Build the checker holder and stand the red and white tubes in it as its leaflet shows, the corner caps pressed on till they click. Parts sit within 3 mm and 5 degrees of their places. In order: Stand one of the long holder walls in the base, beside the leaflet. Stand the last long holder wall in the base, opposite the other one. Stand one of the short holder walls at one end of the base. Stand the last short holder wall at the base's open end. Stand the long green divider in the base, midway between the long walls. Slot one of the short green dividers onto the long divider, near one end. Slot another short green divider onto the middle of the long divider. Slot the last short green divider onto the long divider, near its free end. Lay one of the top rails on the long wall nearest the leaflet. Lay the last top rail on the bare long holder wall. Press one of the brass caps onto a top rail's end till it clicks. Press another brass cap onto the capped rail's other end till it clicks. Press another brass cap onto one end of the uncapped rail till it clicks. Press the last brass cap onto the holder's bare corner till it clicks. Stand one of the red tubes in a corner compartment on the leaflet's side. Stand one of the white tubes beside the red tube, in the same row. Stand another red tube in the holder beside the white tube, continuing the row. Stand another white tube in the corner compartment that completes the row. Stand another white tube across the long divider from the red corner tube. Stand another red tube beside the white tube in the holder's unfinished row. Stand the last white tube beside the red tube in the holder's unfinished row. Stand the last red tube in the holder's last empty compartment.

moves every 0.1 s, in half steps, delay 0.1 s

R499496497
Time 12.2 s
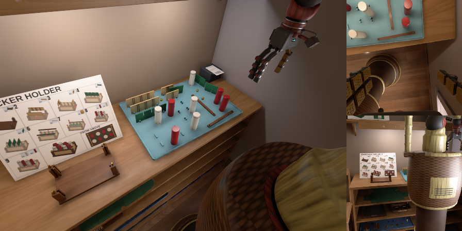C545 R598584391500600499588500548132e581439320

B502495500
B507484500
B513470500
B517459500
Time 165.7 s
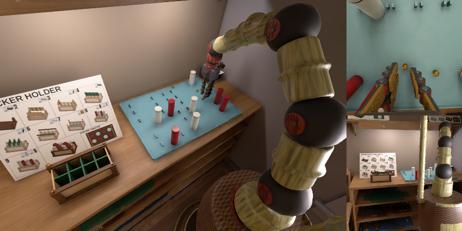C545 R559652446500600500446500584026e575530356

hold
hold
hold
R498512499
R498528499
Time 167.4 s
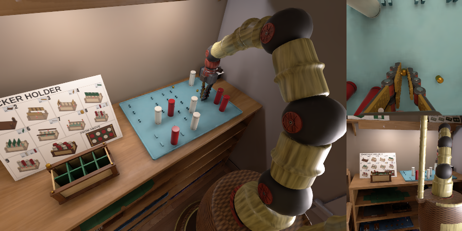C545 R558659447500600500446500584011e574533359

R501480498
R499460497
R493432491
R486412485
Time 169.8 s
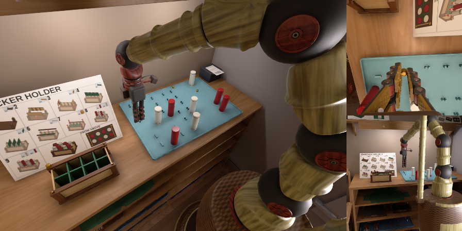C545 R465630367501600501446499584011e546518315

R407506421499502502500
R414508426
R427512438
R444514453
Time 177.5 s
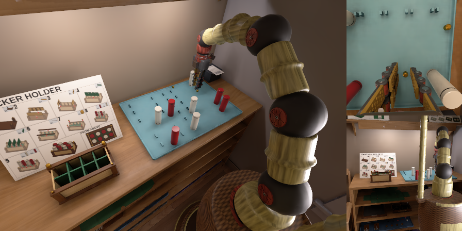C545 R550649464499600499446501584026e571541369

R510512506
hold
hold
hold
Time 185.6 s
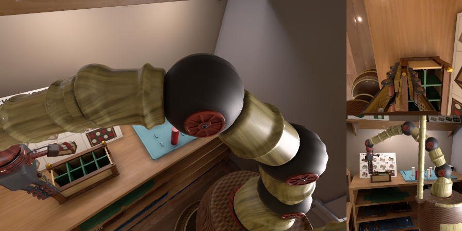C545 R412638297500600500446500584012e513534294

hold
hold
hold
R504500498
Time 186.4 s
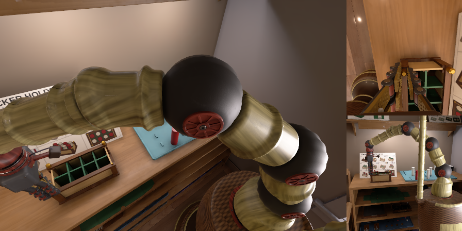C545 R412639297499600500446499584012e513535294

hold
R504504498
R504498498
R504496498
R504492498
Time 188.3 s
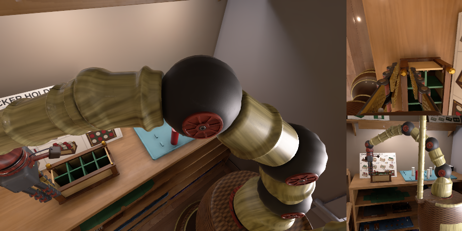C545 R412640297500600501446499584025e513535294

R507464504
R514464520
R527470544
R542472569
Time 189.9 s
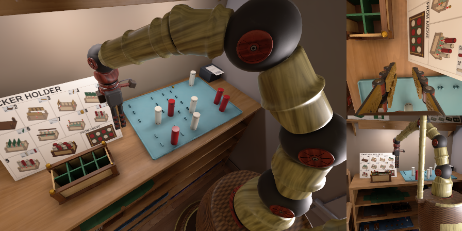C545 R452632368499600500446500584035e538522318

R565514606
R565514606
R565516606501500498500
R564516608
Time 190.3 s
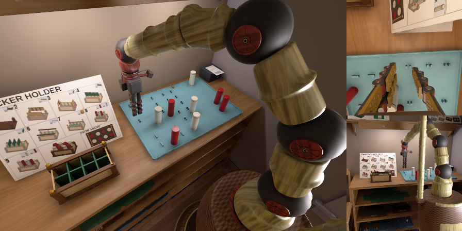C545 R468636395499600499446500584035e541525331

R564514608
R563514605
R563514605
R564514608
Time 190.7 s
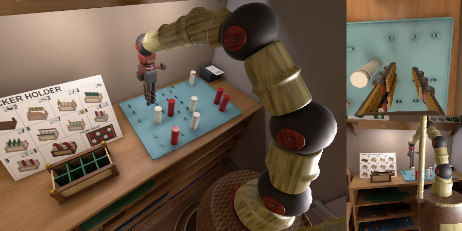C545 R481640418500600499446501584035e544530344

R564514608
R564514608
R564514608503498499500
R564514608
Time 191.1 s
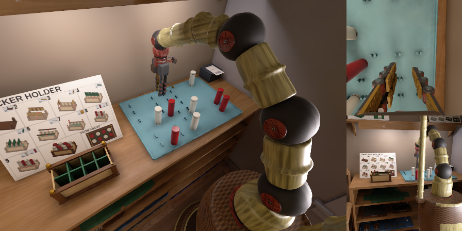C545 R494644443500600499446501584035e547538358

R561516604
R558514598
R553514587
R543514572
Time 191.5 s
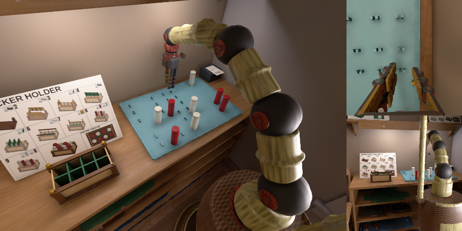C545 R507648464500600499445501584035e550550372

R532514552
R518512529
R509508512
R502502504
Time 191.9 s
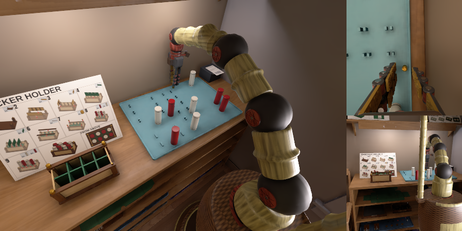C545 R511651472500600499445500584035e551556378

hold
hold
hold
hold
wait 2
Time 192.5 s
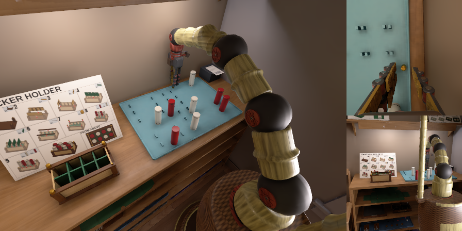C545 R511652473500600500445500584035e551556378

R500496496
hold
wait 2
R507508492
R512518488
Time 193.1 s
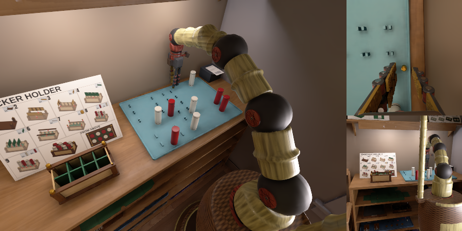C545 R511652472500600500445500584035e551556377

R511520490
R506516494
R505508491
R508500486
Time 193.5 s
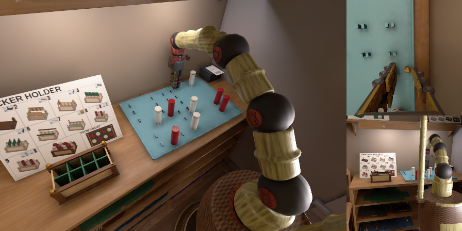C545 R513656471500600500445500584035e552555377

R510494483500500500500
R511496481
R512498484
R510500487498500499491
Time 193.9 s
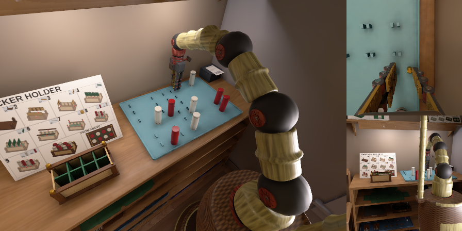C545 R515656468500600500445500584035e553552374

R501500498
R493500508
R493498508500500500500
R498494503
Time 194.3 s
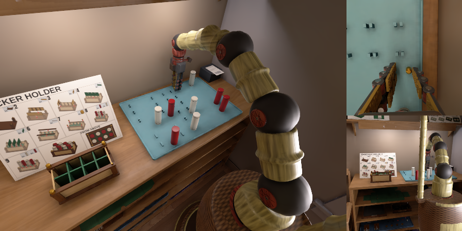C545 R514657468500600499445501584032e552553375

hold
hold
hold
hold
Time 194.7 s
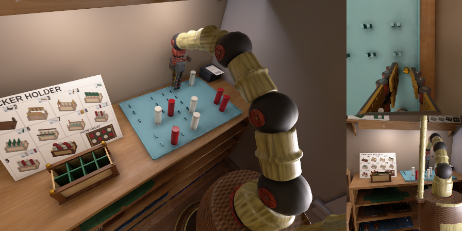C545 R514656468500600500445500584026e553553375

R501502503500500500493
R499506506
R500508504
R499506502
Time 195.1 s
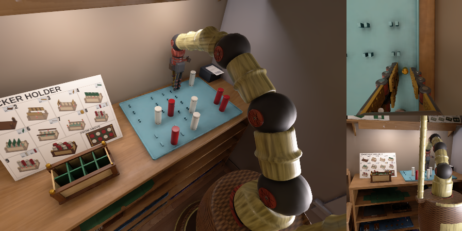C545 R514658470500600499445501584025e552555377

R501502498
R502498497502500501480
hold
hold
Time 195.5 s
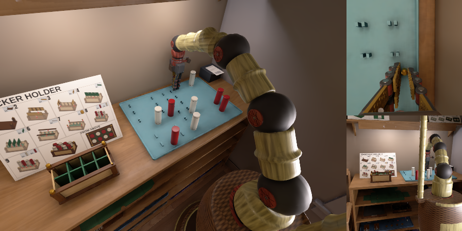C545 R514659469500600500445500584013e552555376

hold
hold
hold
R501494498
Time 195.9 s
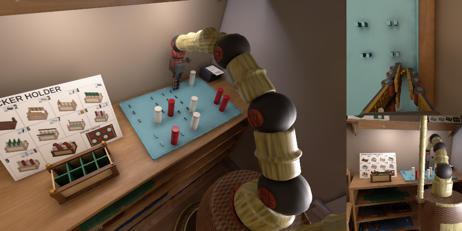C545 R514659470500600500445500584011e552555376

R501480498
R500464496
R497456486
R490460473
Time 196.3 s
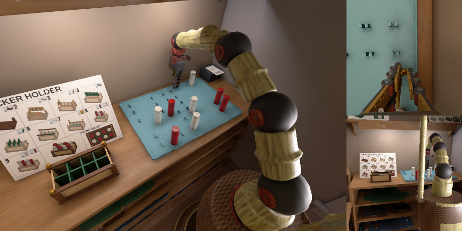C545 R514653469500600500445500584012e553552375

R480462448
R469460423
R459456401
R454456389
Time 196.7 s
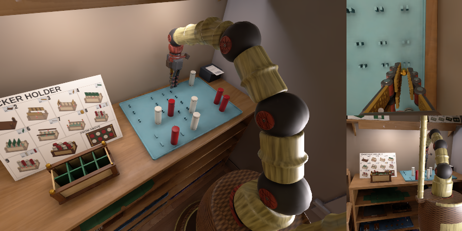C545 R507645453500600501445499584012e552540363

R452460385
R454460386
R454460386
R454460386
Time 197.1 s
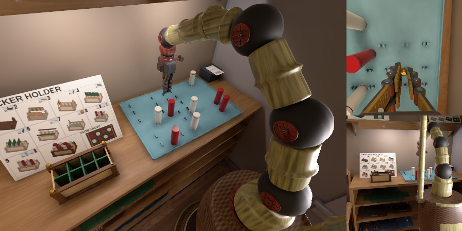C545 R497637428500600501445499584011e551528345

R454462386
R452466385
R453472384497502501500
R453478384
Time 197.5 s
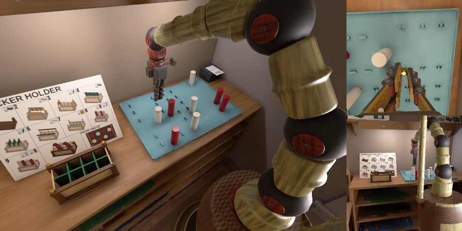C545 R486630403500600501446499584011e552520330

R451484383
R451490383
R452494381
R452498381
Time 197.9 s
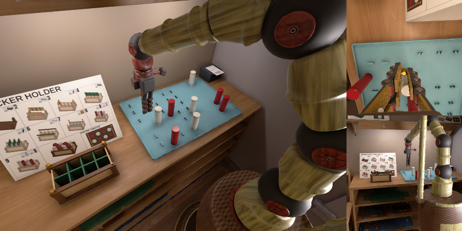C545 R475628377500600501446499584011e553516317

R451504383
R450508381499500502500
R450508381
R451506383
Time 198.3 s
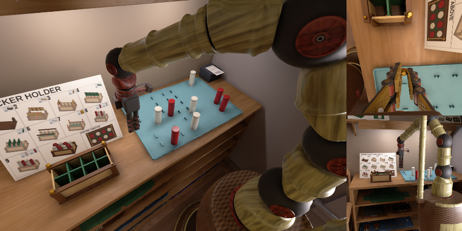C545 R465630351500600502446498584011e551515308

R453508388
R457510396
R463512413
R472514434
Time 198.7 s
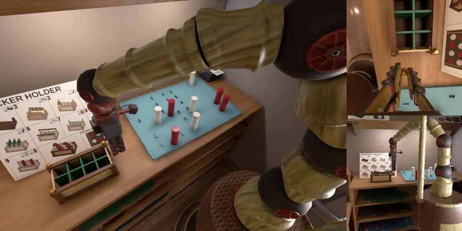C545 R455633329500600502446498584011e547516302

R482516459
R493514480
R500508493
hold
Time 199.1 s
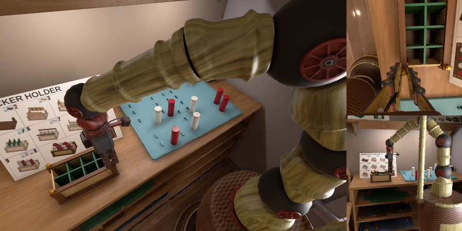C545 R453636323500600501446499584011e544517301

hold
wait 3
R503496502
hold
hold
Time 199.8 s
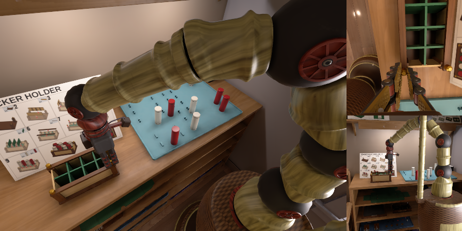C545 R453636323500600501446499584011e544517301

hold
R501498498
R501502498
R501504498
R503502499
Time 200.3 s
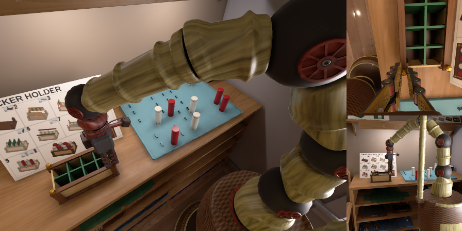C545 R453637323500600501446499584011e544517301

R503502499
R503504499
R503504499
hold
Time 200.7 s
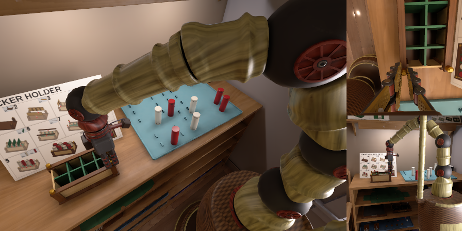C545 R453638323500600501446499584011e543518301

hold
R503496499
hold
R503498499
R503502499
R503506499
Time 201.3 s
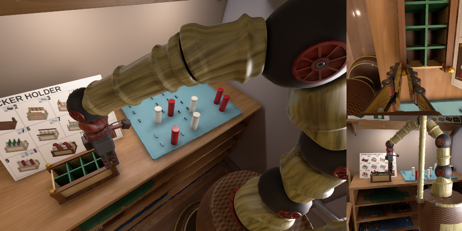C545 R453639323500600501446499584011e543518302

R503510499
R503512499
R503512499
R503508499
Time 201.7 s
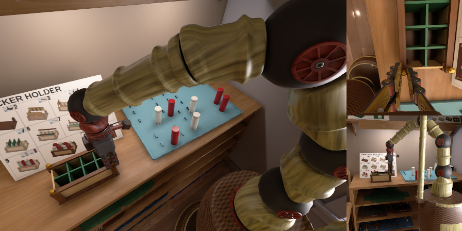C545 R453639323500600501446499584011e542518302

R503504499
R503500499
R503496499
hold
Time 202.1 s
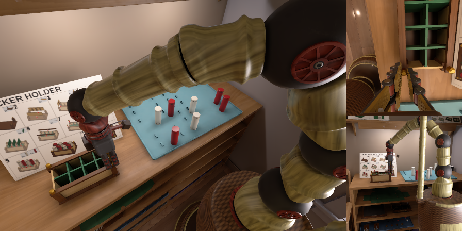C545 R453639323500600501446499584011e543518302

hold
R503494499500500500512
hold
hold
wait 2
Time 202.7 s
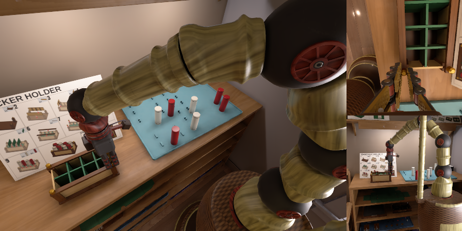C545 R453639323500600501446499584016e543518302

hold
hold
hold
R503490499
R503478499
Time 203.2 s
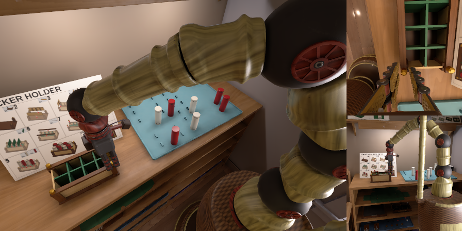C545 R453639323500600501446499584023e543518301

R510468503499500502527
R522470511
R541476525500500500500
R563478540
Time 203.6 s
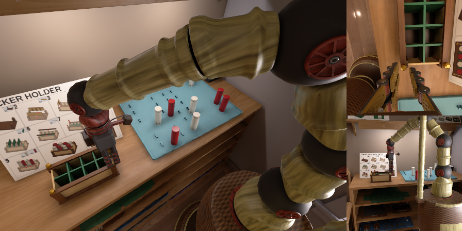C545 R456634325499600500446499584026e549515301

R583482552
R595484559
R600486562
R602486563
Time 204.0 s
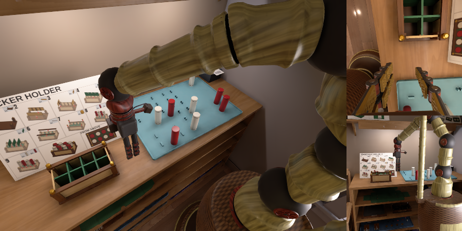C545 R473630337499600500446499584050e563511302

R602486563499498497500
R601486565
R596488562
R590490556502500497500
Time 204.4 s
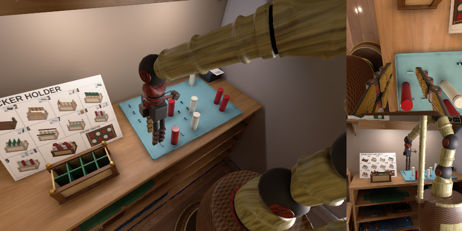C545 R495628351499600499445500584050e575509300

R578492549
R563496540
R545500527
R527506516
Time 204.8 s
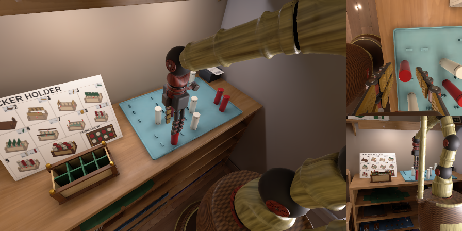C545 R510627361499600499445500584050e579509298

R514506508
hold
hold
hold
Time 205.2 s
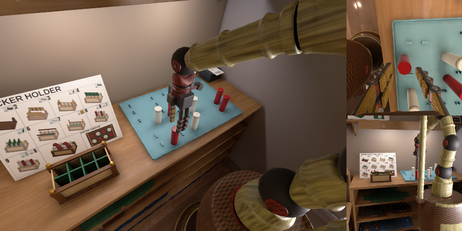C545 R512628363500600500445500584050e579509299

R503508499
R502520501
R500530500
R500532500
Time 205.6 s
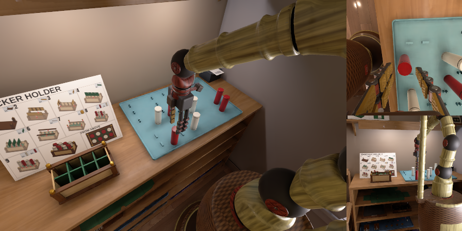C545 R512632363500600500445500584050e577510300

R503526499
R503514499500500500460
R504504498500500500460
R504500498500500500460
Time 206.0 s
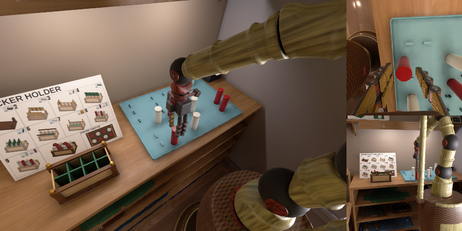C545 R512637363501600500445501584050e575510302

hold
hold
hold
R502496501502500501460
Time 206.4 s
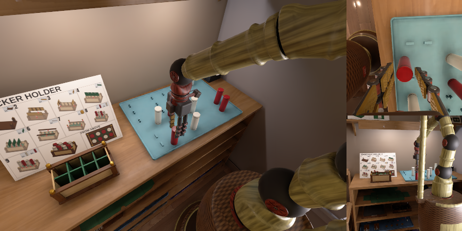C545 R512637363501600500445501584040e575510302

R502496501502500501464
hold
hold
hold
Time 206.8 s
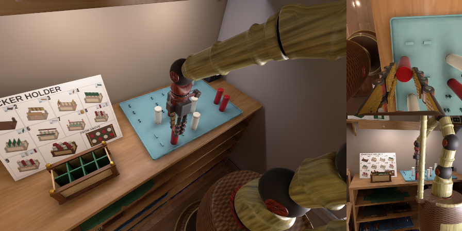C545 R512637363500600500445500584034e575510302

hold
R503494499
R503480499
R501464498
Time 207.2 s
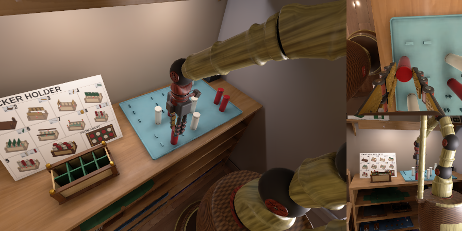C545 R512637363500600500445500584033e576510301

R492458493
R479458488
R454454480
R430452470
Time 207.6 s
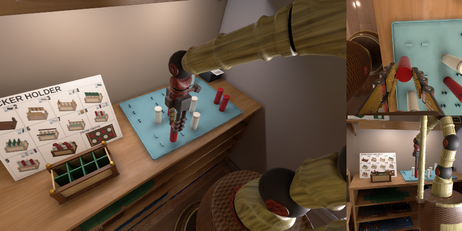C545 R510629362500600501445500584033e578509299

R410450460
R399450454
R396450452
R393452453
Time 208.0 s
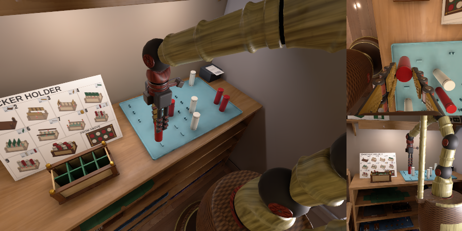C545 R488618352501600501445500584033e569509301

R391458452498502503500
R390464451
R388472450
R386478449
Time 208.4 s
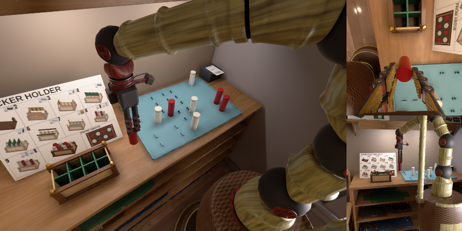C545 R463610342501600501446500584033e555512303

R386486449
R387494451
R387502451
R388508450
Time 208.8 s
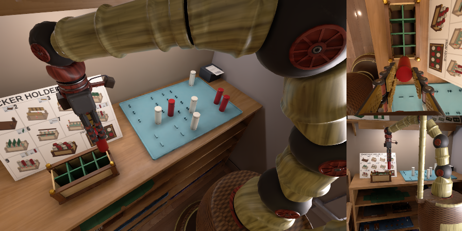C545 R438608330501600501446500584033e535519304

R391512452
R401512455
R419514464
R439516473
